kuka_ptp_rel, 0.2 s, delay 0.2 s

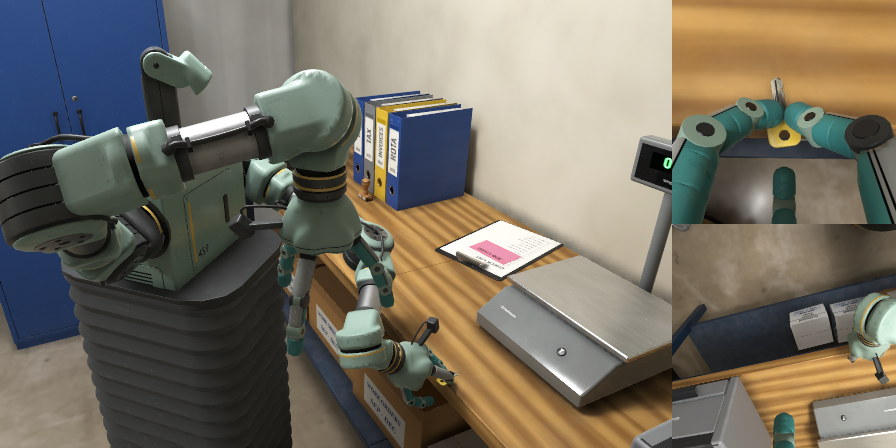R joints 140 44 -118 90 -100 124 86, 459 -302 364, 0 0 -100, 0 100 0, 142, tips 0 -82 147, 71 41 147, -71 41 147. L joints 69 -4 -93 75 144 150 -2, 580 24 8, 55 57 -61, 83 -39 40, 32, tips 0 9 147, 9 -4 147, -46 -26 146. Torso joints 407. Camera 667 -812 737, -31 85 -43, 94 34 -1

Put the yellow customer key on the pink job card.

L: GRIP(25.9)
L: SET_middle({middle_x 2.7, middle_y 1.5, middle_z 0.1})
